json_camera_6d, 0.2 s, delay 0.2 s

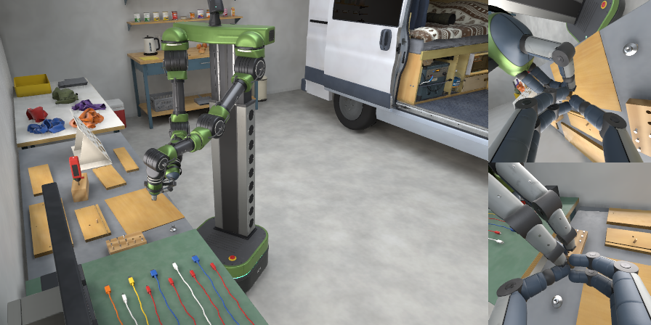R -384 135 1715, -49 78 -39, -80 -23 55, 0, tips 0 -8 129, 12 8 131, -12 5 129. L -385 122 1690, -21 29 93, -1 95 -30, 0, tips 0 8 144, 12 -9 147, -12 -4 145. Base. Camera 1045, -1 -90 -43
{"right": {"position": [-0.384, 0.135, 1.715], "rotation": [-0.344, -0.584, -0.736, -0.800, -0.228, 0.555], "gripper": 0.000, "thumb": [0.000, -0.008, 0.129], "index": [0.012, 0.008, 0.131], "middle": [-0.012, 0.005, 0.129]}, "left": {"position": [-0.385, 0.122, 1.690], "rotation": [0.978, 0.073, 0.194, -0.012, 0.955, -0.298], "gripper": 0.000, "thumb": [0.000, 0.008, 0.144], "index": [0.012, -0.009, 0.147], "middle": [-0.012, -0.004, 0.145]}, "base": [0.000, 0.000, 0.000]}

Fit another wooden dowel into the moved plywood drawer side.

{"right": {"position": [-0.384, 0.135, 1.715], "rotation": [-0.344, -0.583, -0.736, -0.800, -0.228, 0.554], "gripper": 0.006, "thumb": [0.000, -0.013, 0.129], "index": [0.012, 0.013, 0.131], "middle": [-0.012, 0.010, 0.129]}, "left": {"position": [-0.385, 0.122, 1.690], "rotation": [0.978, 0.074, 0.194, -0.013, 0.954, -0.298], "gripper": 0.000, "thumb": [0.000, 0.007, 0.144], "index": [0.012, -0.004, 0.144], "middle": [-0.012, -0.005, 0.145]}, "base": [0.000, 0.000, 0.000]}
